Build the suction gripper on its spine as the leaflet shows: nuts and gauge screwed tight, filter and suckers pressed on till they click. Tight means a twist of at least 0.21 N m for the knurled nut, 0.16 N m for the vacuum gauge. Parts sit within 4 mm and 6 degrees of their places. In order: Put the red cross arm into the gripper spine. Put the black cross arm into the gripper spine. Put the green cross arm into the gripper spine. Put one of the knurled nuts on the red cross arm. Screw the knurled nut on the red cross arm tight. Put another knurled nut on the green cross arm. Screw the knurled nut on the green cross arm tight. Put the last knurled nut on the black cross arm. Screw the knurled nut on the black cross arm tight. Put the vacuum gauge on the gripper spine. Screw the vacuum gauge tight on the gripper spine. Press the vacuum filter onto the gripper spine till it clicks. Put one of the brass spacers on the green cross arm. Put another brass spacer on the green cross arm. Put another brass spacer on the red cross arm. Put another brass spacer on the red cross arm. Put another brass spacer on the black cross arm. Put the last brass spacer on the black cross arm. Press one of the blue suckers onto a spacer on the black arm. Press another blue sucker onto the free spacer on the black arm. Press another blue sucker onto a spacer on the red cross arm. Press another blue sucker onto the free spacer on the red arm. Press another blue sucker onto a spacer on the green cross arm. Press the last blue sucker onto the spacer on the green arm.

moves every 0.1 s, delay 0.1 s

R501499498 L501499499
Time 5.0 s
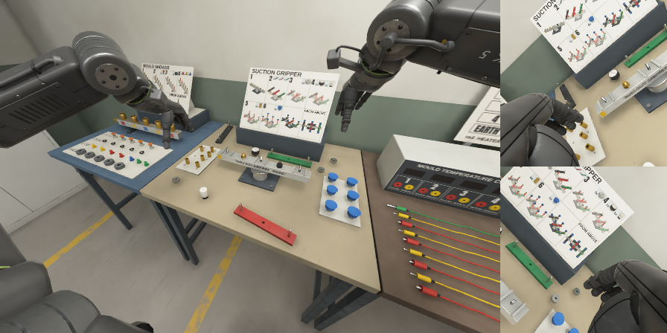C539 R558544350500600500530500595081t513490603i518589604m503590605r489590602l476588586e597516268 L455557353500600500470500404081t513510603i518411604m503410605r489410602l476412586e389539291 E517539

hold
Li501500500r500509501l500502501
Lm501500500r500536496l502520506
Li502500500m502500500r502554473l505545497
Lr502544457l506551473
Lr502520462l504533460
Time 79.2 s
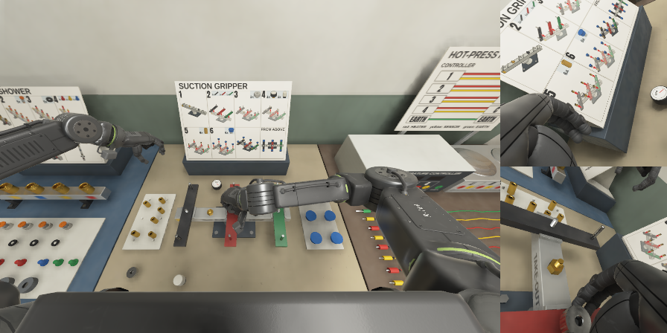C552 R487635310498600498424499565023t513520604i520556605m505556605r491536547l482535543e582589301 L420611348500600500435500424044t513489604i520432605m505433605r492466555l482467550e377552263 E500552

R501499499t500501500i500499500m500499500 L516501491500499500500t500492499i500504500m500504499r500500499l500500498
Rt500499500i500501500m500501500 L528503484t500497500i500501500m500501500r499500500l500500499
Rt500499500i500502500m500502500 L537504479500498500500t500502500l500500501
Rt500498500i500502500m500502500 L548506473500497500500r500500501l500500501
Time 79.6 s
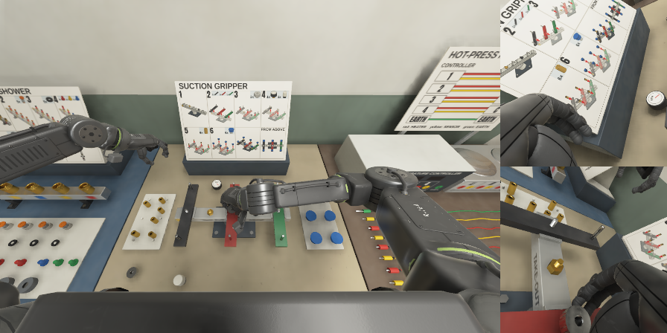C552 R487635310498600498424499565026t513519605i520557606m505557605r491536547l482535543e582589301 L425612345500600500436500423037t513484604i520435605m505435605r491466555l482467549e377553263 E500552

R501498498t500501500i499500500m500500499 L555507469500497500500
R501492499t500496500i500505500m500505500r500500501l500500501 L560507467500497500500
R502485500t500495500i500507500m500507500r500499504l500498502 L562508466500496500500
R510477503r500499503l501497503 L563508465500496499500e511500527
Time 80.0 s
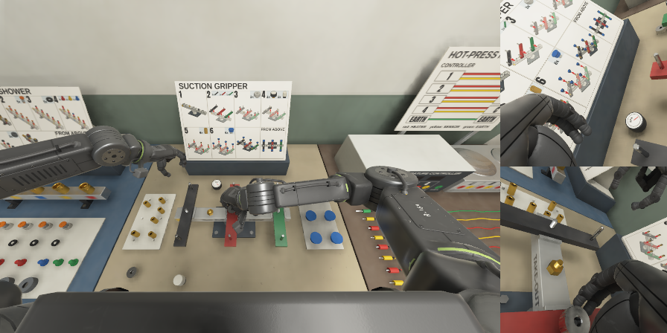C552 R487634310498600498424499565031t513517605i520561606m505560605r491536547l481535543e582589301 L443614335499600500439500421041t512488604i520434605m505434605r492466556l482467550e377553264 E500552

R521473507500501500500r500498505l500499503 L563508465500496499500
R536473513500502500500r500500503l500500502 L563508465500496499500
R548477517500503500500r500500503l500500501 L563509465500496500500
R557482520500503499500r500500502l501500501 L562511466500496499500
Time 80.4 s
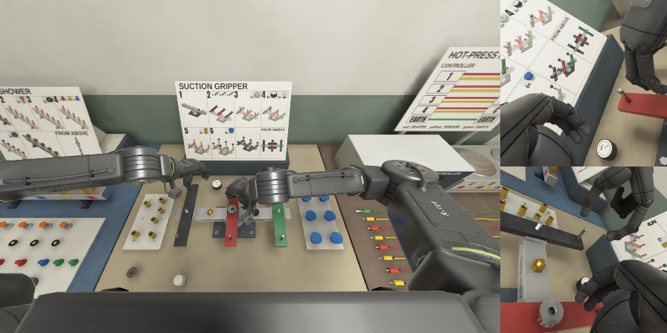C552 R495626313498600498425499566040t513513605i520565606m505565605r491534553l481534547e588584301 L464618323499600500443500418041t512488604i520434605m505434605r492466556l482467550e382554275 E500552

R561485522500503499500l501500501 L560514467500496499500e541520552
R563488523500503499500r500500502l500500501 L552517471e542522546
R563489524500503499500l500500501 L542521476500497500500e541523539
R563490524501503499500r500500501l500500501 L527522484
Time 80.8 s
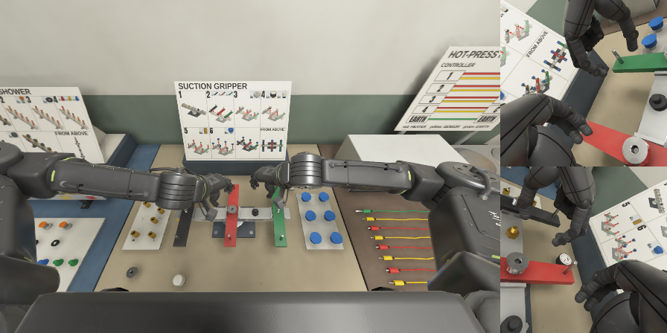C552 R514621321498600499427500568040t513513605i520565606m505565605r491534555l482533548e604576292 L482623313500600500446500416041t512488604i520434605m505434605r492466556l482467550e394560291 E500552

R562490523501504499500l500500501 L514521490
R562490523l500500501e532476463 L505514495
R562490523500504499500
R562490524500504499500
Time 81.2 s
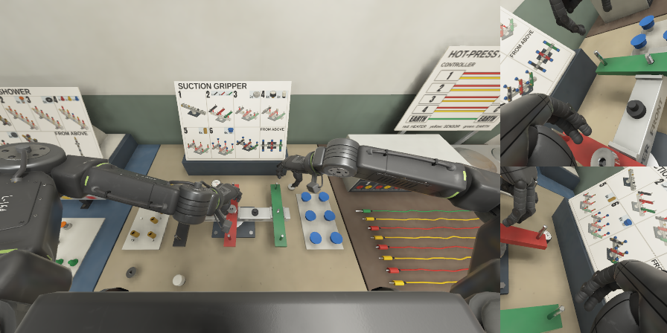C552 R535618329499600499429500571040t513513605i520565606m505565605r491534555l482533549e618568280 L487629310499600500447500415041t512488604i520434605m505434605r492466556l482467550e401566298 E500552

R562490524500504500500l501500501
R563490524500504499500
R562490523501503499500
R561490523501503499500
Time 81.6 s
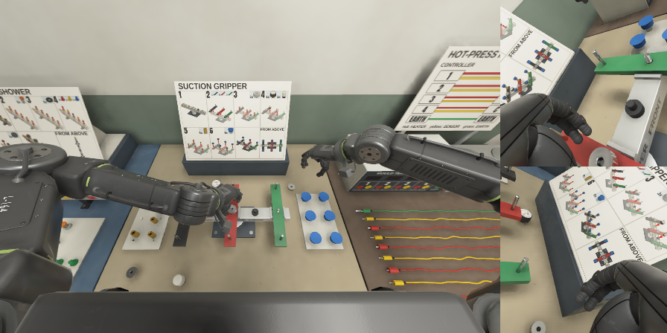C552 R556615337499600499433500574040t513513605i520565606m505565605r491534555l482533550e624562269 L487629310500600500447500415041t512488604i520434605m505434605r492466556l482467550e401567298 E500552

R558491522501503499500
R552491520
R545493516500502499500
R534494513
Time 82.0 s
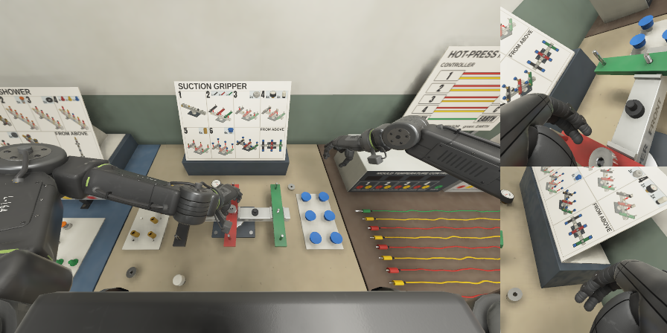C552 R576612345499600500435500576040t513513605i520565606m505565605r491534555l482533550e627560263 L487629310500600500447500415041t512488604i520434605m505434605r492466556l482467550e401567298 E500552

R525496509
R514497505
hold
R501499499500501500500
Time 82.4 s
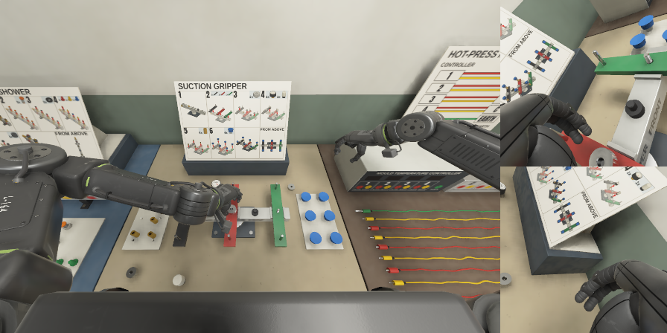C552 R584611348500600500435500576040t513513605i520565606m505565605r491534555l482533550e627560262 L487629310499600500447500415041t512488604i520434605m505434605r492466556l482467550e401567298 E500552

hold
hold
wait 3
R498499499 L498500499
hold
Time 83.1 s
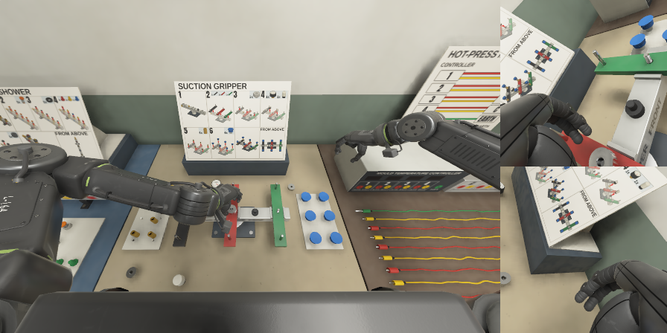C552 R584611348500600500436500577040t513513605i520565606m505565605r491534555l482533550e627560262 L487629310499600500447500415041t512488604i520434605m505434605r492466556l482467550e401567298 E500552

hold
hold
hold
Le498506497
Le496517492
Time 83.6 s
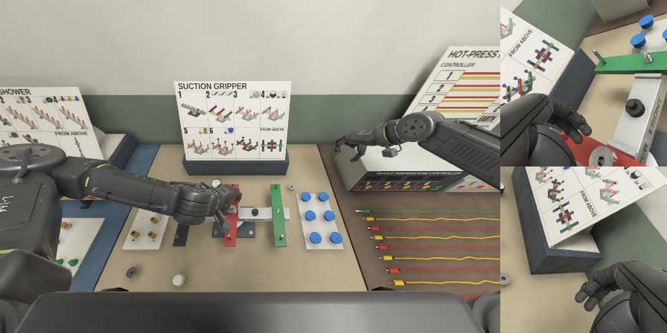C552 R584611348500600500436500577040t513513605i520565606m505565605r491534555l482533550e627560262 L487629310499600500447500415041t512488604i520434605m505434605r492466556l482467550e401567297 E500552

Le494527487
Le493533483
Le494535481
Le496531483
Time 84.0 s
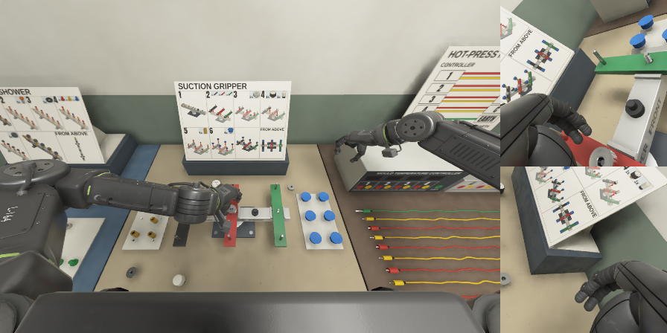C552 R584611348500600500436500577040t513513605i520565606m505565605r491534555l482533550e627560262 L487629310499600500447499415041t512488604i520434605m505434605r492466556l482467550e399574294 E500552

hold
hold
hold
hold
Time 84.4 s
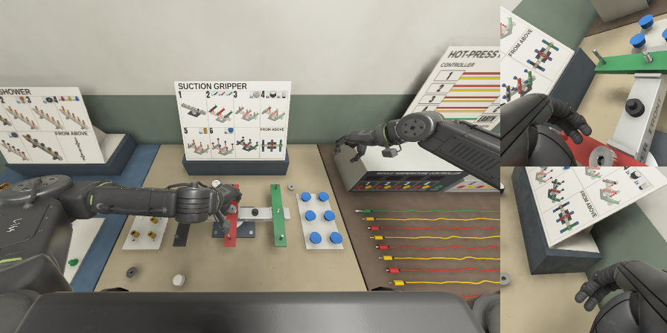C552 R584611348500600500436500577040t513513605i520565606m505565605r491534555l482533550e627560262 L487629310499600500447499415041t512488604i520434605m505434605r492466556l482467550e398582290 E500552

L499503499t500497500i500503500m500502500
L499506499t500495500i500502500
L499509499t500498500
L499509499501500499500t500496500i500502500m500502500
L499510499t500501500i500501500m500501500
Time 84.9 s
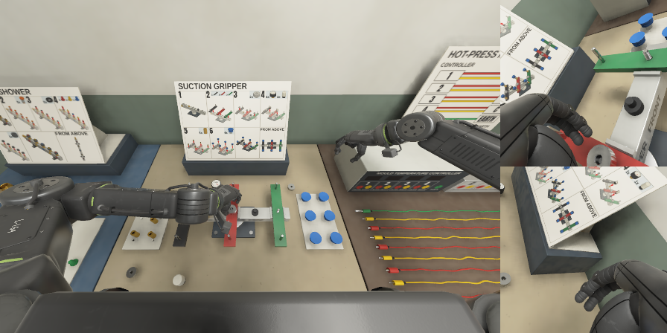C552 R584611348500600500436500577040t513513605i520565606m505565605r491534555l482533550e627560262 L487631310499600500447500415036t513485604i520436605m505436605r492466556l482467550e398582289 E500552

L498509499t500501500
L499510499
L499509499t500498500i500502500m500503500
L499507499500502500500t500495500i500505500m500505500
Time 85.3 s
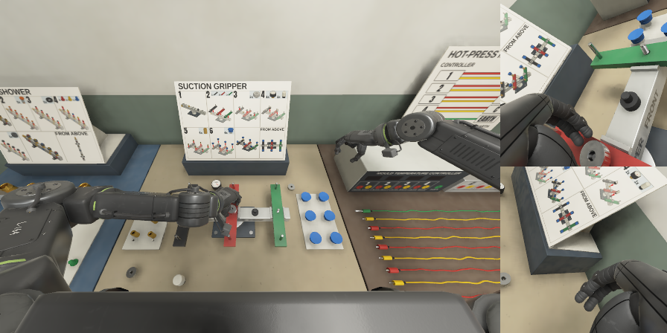C552 R584611348500600500436500577040t513513605i520565606m505565605r491534555l482533550e627560262 L487634310500600501447501415036t512485604i520437605m505437605r492466556l482467550e398584288 E500552

L499503499500503500500m500505500
Lt500496500i500504500m500504500
L499499499500505499500t500499500i500499500m500501500
L499500499500523500500t501494499i500502500m500502499r500500499l500500499
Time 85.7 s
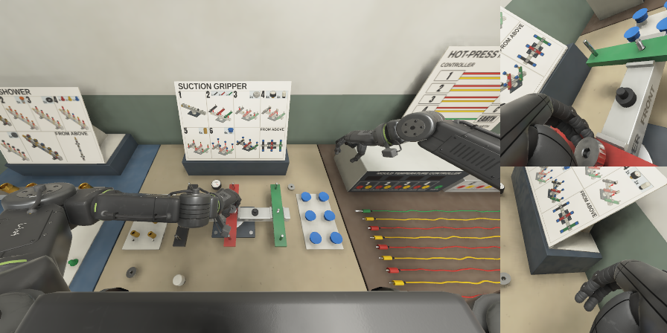C552 R584611348500600500436500577040t513513605i520565606m505565605r491534555l482533550e627560262 L487636310500600500445500416027t513481604i520441605m505442605r492466556l482467550e398585288 E500552

L499500499500545501500t501487497i499505499m500505498r500500497l500500498
L499500499500561500500t501485496i499507498m500506497l501500498e490455509
L499499499500567499500m500506498l501500498
L499498500500566498500t500486496i499508498m500509497r500500498l501499498
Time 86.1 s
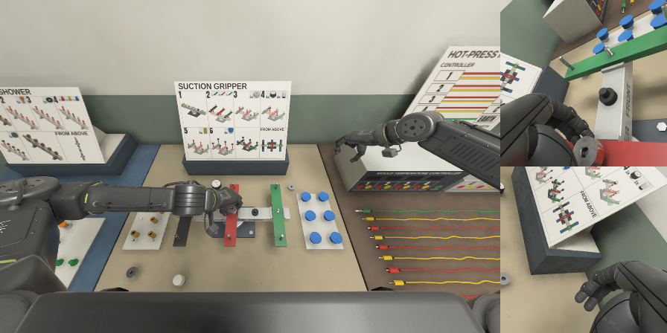C552 R584611348500600500436500577040t513513605i520565606m505565605r491534555l482533550e627560262 L487636310498600500417499445023t513478604i519442605m505442605r492466553l482467548e394577288 E500552

L499498501500562499500m500509498r500500498
L499498502500562499500r500500498l500500498
L500498501500565499500e530500525
L500498500499569499500t500487497r500500498l500500498
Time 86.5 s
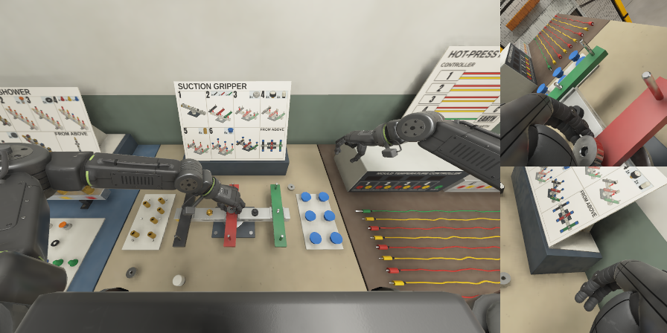C552 R584611348500600500436500577040t513513605i520565606m505565605r491534555l482533550e627560262 L486636310499600501401499515023t513478604i520442605m505442605r492466551l483467546e398564296 E500552

L500498499499569499500t499489497i499508498e542506528
L500498499499538499500t500495499i500503499m500504499e527499518
L500498499499495499500t500500499i500499500m500499500r500500501l500500501
L499499499500457500500t500501500e477490486
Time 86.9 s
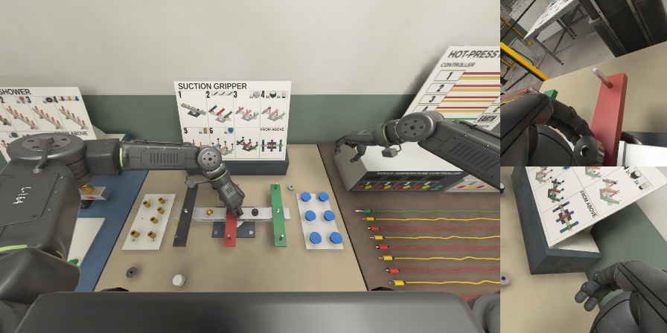C552 R584611348500600499436500577040t513513605i520565606m505565605r491534555l482533550e627560262 L486636310501600501436500576023t514478604i520442605m505443605r492466549l482467544e410565304 E500552

L498499499500438500500t499501500i500498500m500498500
L498499498500435500500t500501500m500498500
L499499497499438499500t500501500i500499500e475496480
L501498496499441498500m500499500e475519475
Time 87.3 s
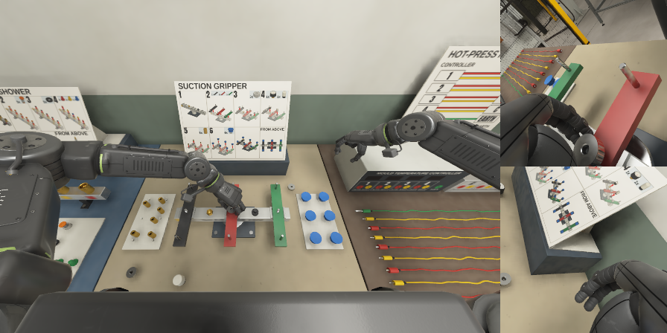C552 R584610348500600500436500577040t513513605i520565606m505565605r491534555l482533550e627560262 L486636311498600501405498530028t514480604i520439605m505440605r492466551l482467546e402561299 E500552

L501499497500439498500i499500500e477543470
L500499499501435498500t499498501i500503500m500504500r500500505l500501504
L499498501502431499500t499499500i500501500m500501500
L499497502503435498500t500493499i500504500m500504499r500500502l500500502
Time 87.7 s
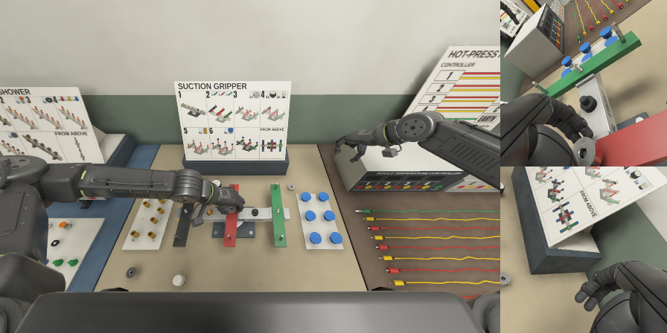C552 R584611348500600499436500577040t513513605i520565606m505565605r491534555l482533550e627560262 L487636309499600498407498462029t514480604i520439605m505440605r492466552l482467546e394570290 E500552

L500497502503454498500t501487497i499506499m500506498r500500498l501499499
L500498501502482499500t501486496i499507498m500508497l501499498e506511501
L500500500501519500500t502484496i499507498m500507498r500500498l501500498
L500500500501546501500r500500498l500500498
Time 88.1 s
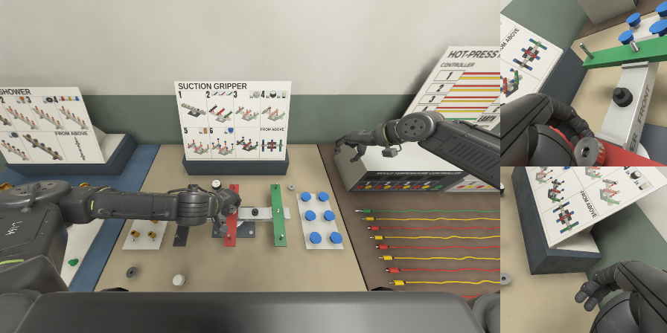C552 R584611348500600500436500577040t513513605i520565606m505565605r491534555l482533550e627560262 L487636310501600500442500418024t512479604i520442605m505443605r492466553l483467548e397583288 E500552

L499500499500563501500r500500498l500500498
L499499499500567500500t502485496m500505499r500500498l500500498e503446521
L499499500500565499500t501487496r500500498
L499499502501560499500t502488497i500506499r500500498l500500498
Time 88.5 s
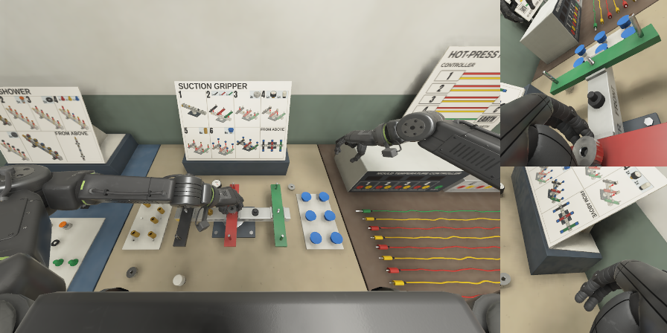C552 R584611348500600500436500577040t513513605i520565606m505565605r491534555l482533550e627560262 L487636309499600500406499466023t512477604i520442605m505442605r492466551l482467545e395570291 E500552

L500499502501560499500i500505499
L500499501500564499500t501489497r499499499l500499499
L500499499499568499500m500505499r499499499e537514525
L500499499498568499500t499492498i499505499m500504499
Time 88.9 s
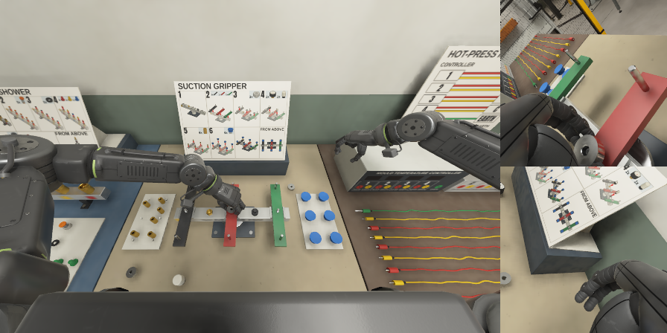C552 R584610348500600500436500577040t513513605i520565606m505565605r491534555l482533550e627560262 L486636311499600502406498535023t514477604i520441605m505442605r492466549l482467544e401562299 E500552

L501498498499535499500t500497499i500502499m500502499
L500499498499491500500t500501500i500499500m500500499r501501501l500501500e497499498
L499499498500454500500t500501500m500499500
L498499498500437500500t499501500i500498500m500497500
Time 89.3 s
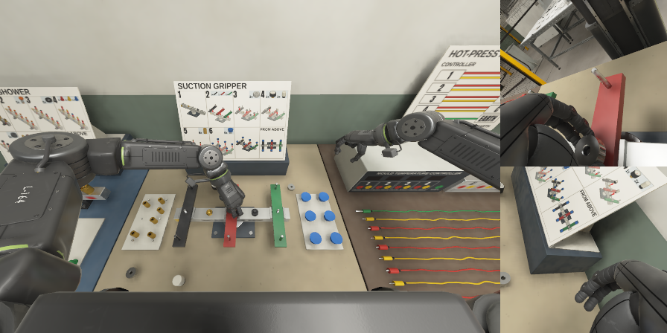C552 R584611347500600499436500577040t513513605i520565606m505565605r491534555l482533550e627560262 L486636310501600500432500573025t515479604i521440605m505442605r492466548l482466544e408565303 E500552

L498499498500435499500t500502500i500498500m500497500
L500499497499438499500i500498500m500498500e474499479
L501499497499439498500e477524474
L501499497500437498500t500502500r500500501l500500501
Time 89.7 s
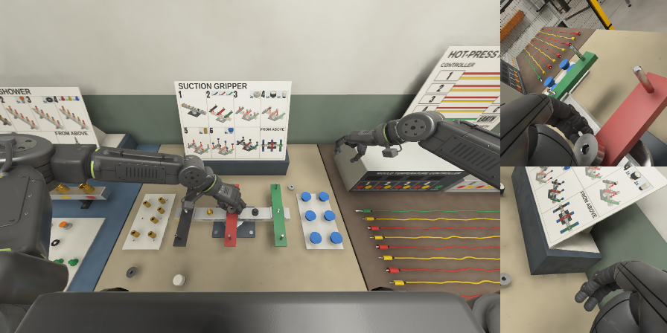C552 R584610348500600500436500577040t513513605i520565606m505565605r491534555l482533550e627560262 L486636311499600501401498511029t514480604i521438605m505439605r492467549l482467544e399561297 E500552

L500499499501433499500t498498500i499504500m501504500r499499507l500500506
L499498501502430499500
L500497502503438498500t499497500i500504500
L500497503503459498500i500499500m500501500r500500501
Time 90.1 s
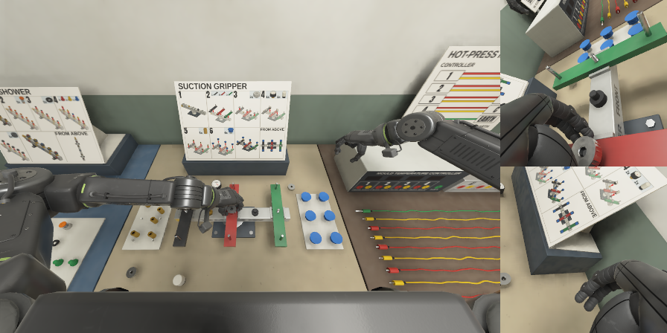C552 R584611348500600500436500577040t513513605i520565606m505565605r491534555l482533550e627560262 L487636309499600498419498442027t513480604i520440605m505440605r492466554l482467548e395576289 E500552

L499498501502490499500t501493499i500502500m499503499r500500499l501500499
L499500500501524500500t502486497i499505499m499506498r500500497l501500498
L499501499501550501500t502484496i499506499m500506498e488463505
L499500499500564500500t502484495i499508498m500508497r500500498l500500498
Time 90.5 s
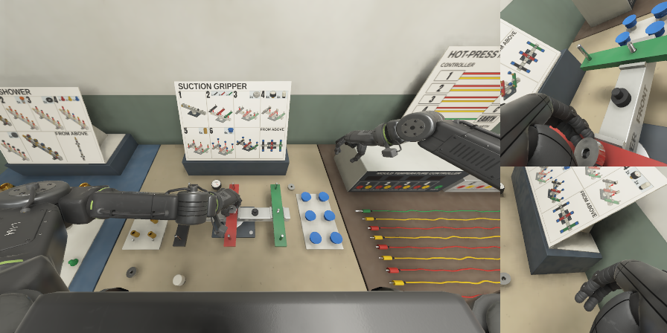C552 R584611348500600500436500577040t513513605i520565606m505565605r491534555l482533550e627560262 L487636310500600500435500424024t512479604i520442605m505442605r492466554l482467549e396582287 E500552

L499499500500567500500t500486496i499507498m500507498r500500498l500500498
L499499501500564499500t501488497r500500498
L499498502501561499500i499506499r500500498l500499498
L500498502501563499500r500500498
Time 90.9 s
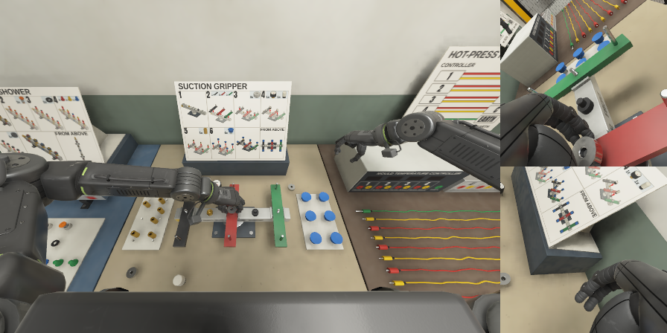C552 R584611348500600499436500577040t513513605i520565606m505565605r491534555l482533550e627560262 L486636309499600500401499488023t512477604i520442605m504442605r492466552l482467546e396565293 E500552

L500498501500567499500t500488497r500500498l500499498
L501499500499569499500t498490497m501506498r500500498
L500498499499560499500t498493498i500505499m501504499
L500499499499522499500t499498500i500501500m500501500r500500501l500500501e514503509
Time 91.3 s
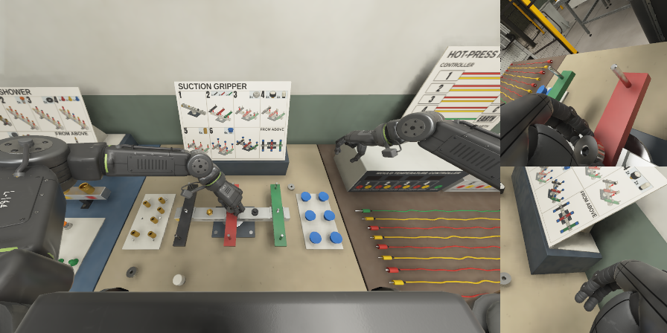C552 R584611348500600500436500577040t513513605i520565606m505565605r491534555l482533550e627560263 L486636311500600501418499558023t515477604i520441605m505442605r492466549l482466544e405565301 E500552

L500499499499479500500t500501500i500499500m499500500
L499499498500447501500t500501500i499498500m499499500
L498499498500435501500t500501500i499498500m500498500e468484479
L498499498500435499500t501502500i500498500m500497500e472489479
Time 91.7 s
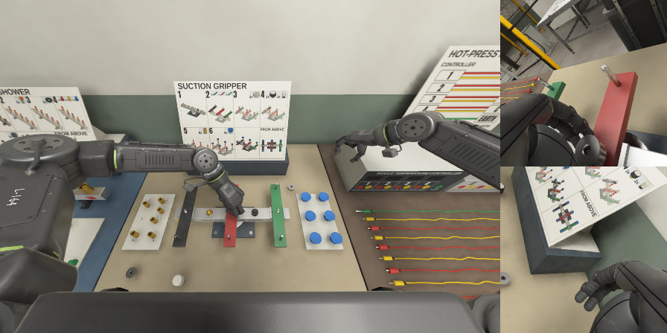C552 R584611348500600499436500577040t513513605i520565606m505565605r491534555l482533550e627560262 L486636310500600501418499557026t514480604i520440606m504442605r492466550l482466545e405565301 E500552

L500499497499437498500i500498500e473512474
L501499496499437498500
L501499497500434498500t498498500i500503500m501501500r500500505l501502505
L500498500502431499500t498498500i500502500m501501500
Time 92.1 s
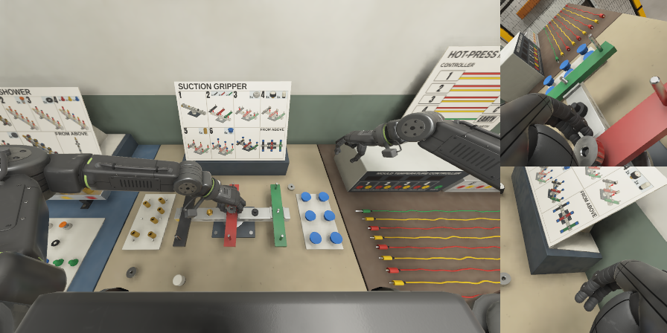C552 R584611348500600499436500577040t513513605i520565606m505565605r491534555l482533550e627560262 L486637310499600499401499488031t515481604i520437606m504439605r492466550l482466545e396566293 E500552

L499498502503430498500t499493499i500504499m501503499r500500503l500501503
L500497503503445498500t500488497i499506498m500506498r500499498l500499499
L500497502503467498500t501484495i499507498m500508497r500500497l501500498
Lm500507498l501500498
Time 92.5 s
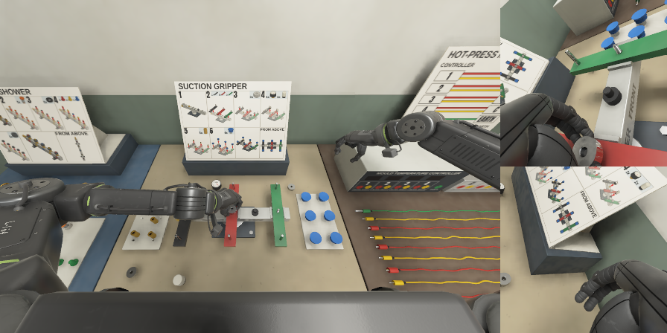C552 R584611348500600500436500577040t513513605i520565606m505565605r491534555l482533550e627560262 L487636310500600499435499424025t513478604i520441605m505440605r492466554l482467549e396582287 E500552

Lt502484495r500500498l500500498
Li500506499r500500498l500500498
Lr500500498l500500498
L499498501500508500500r500500498
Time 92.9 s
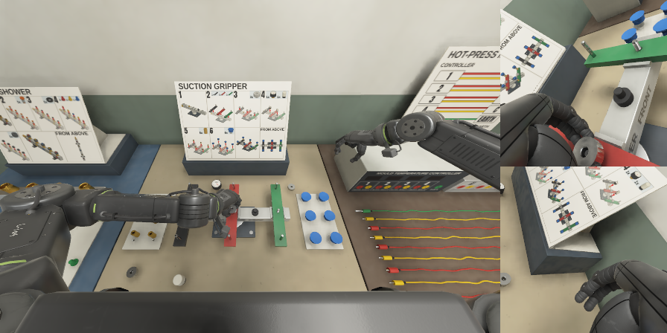C552 R584611348500600500436500577040t513513605i520565606m505565605r491534555l482533550e627560263 L487636310501600500444501417023t513478604i520442605m505442604r492466551l482467546e397585287 E500552

L499499501500528501500
L499499500500549501500t502485496i499505499r500499498l500499498
L500499500501563500500e492452513
L500498500500567499500
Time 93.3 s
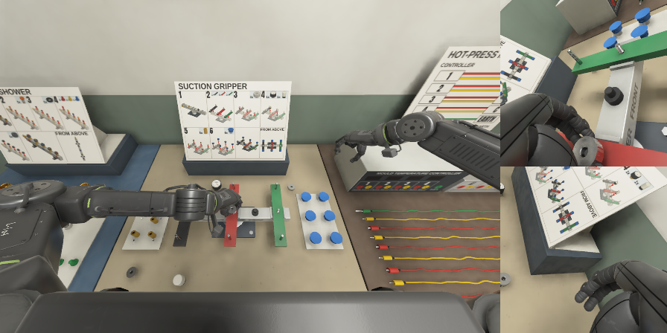C552 R584611348500600500436500577040t513513605i520565606m505565605r491534555l482533550e627560262 L487637310499600499425499434023t513477604i520442605m505442604r492466549l482467544e395580287 E500552

L499498501501565499500t501487497i499505499r499499499l500499499
L500498502501562499500m500506499
L500498502501563499500
L501498501500566499500t500488497m500505499r500499499e530504524
